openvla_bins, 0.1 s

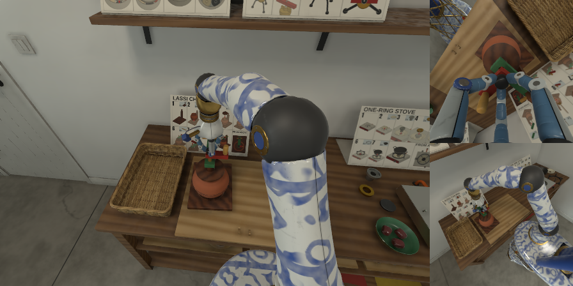R -17 25 724, 0 70 71, -16 -71 69, 17, tips 0 -17 145, 15 9 146, -13 7 145. Base. Camera 826, 0 -70 -71

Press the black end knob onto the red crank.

128 126 126 128 128 128 25 128 128 128 128 128 128 128 128 128 128 128 128
